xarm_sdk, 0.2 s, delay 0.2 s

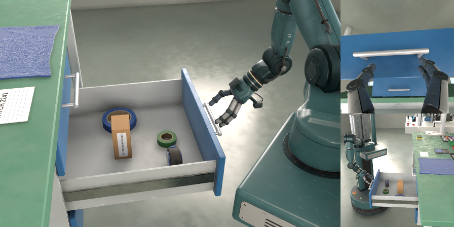R 390 -214 112, 52 49 -70, -69 73 0, 84, tips 0 -50 122, 10 48 123, -10 48 123. Camera 7 592 751, 46 -67 -59, -82 -57 0
arm.set_servo_cartesian([390.3, -214.1, 112.0, -179.9, 45.2, -136.6])
arm.set_gripper_position(673)
arm.move_thumb(0.0, -49.8, 122.0)
arm.move_index(9.7, 48.5, 123.5)
arm.move_middle(-9.7, 48.4, 123.5)

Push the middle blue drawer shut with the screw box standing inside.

arm.set_servo_cartesian([392.0, -211.7, 112.4, -179.8, 45.2, -136.6])
arm.set_gripper_position(675)
arm.move_index(9.7, 48.8, 123.5)
arm.move_middle(-9.7, 48.7, 123.5)
